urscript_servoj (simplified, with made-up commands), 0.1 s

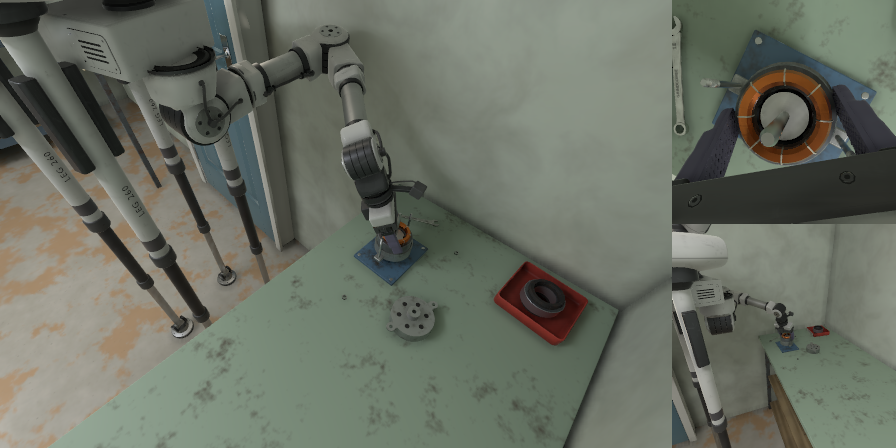R joints -73 97 99 133 116 76 -85, 674 81 77, 39 15 -91, 35 -94 0, 79. Torso joints 631. Base. Camera 751 -406 624, -29 61 -74, 90 44 1
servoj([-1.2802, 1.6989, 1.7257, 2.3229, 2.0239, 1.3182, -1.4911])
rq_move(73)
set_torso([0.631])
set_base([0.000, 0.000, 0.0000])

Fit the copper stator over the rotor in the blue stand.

servoj([-1.2800, 1.6940, 1.7342, 2.3258, 2.0346, 1.3176, -1.4965])
rq_move(96)
set_base([0.000, 0.000, -0.0002])
